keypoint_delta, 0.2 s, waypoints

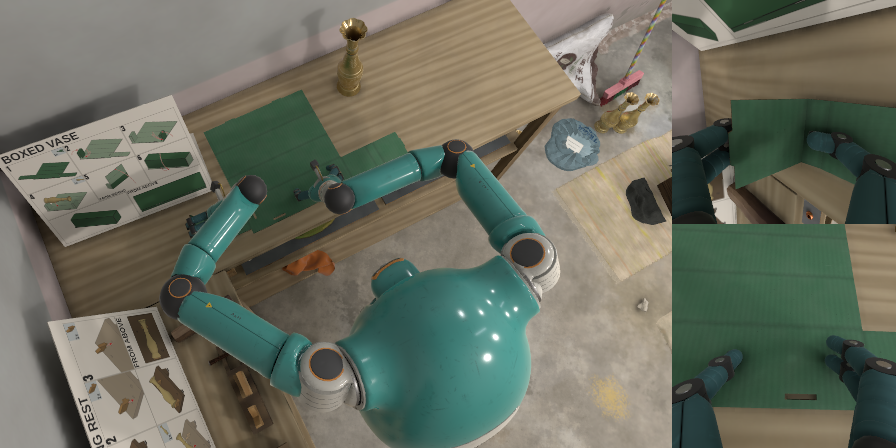R -26 1303 540, -27 81 52, 85 -6 53, 92, tips 0 -55 145, 12 54 147, -12 54 146. L -315 1287 393, -62 76 -18, 68 64 36, 45, tips 0 31 129, 12 -31 131, -12 -30 130. Base. Camera 1325, 2 95 30, 100 -3 0

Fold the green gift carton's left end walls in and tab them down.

R499510500499504496506500502t500495500i500500500m500499501 L516487507496497504502504508t500500500i500501499m500501500 B500500500
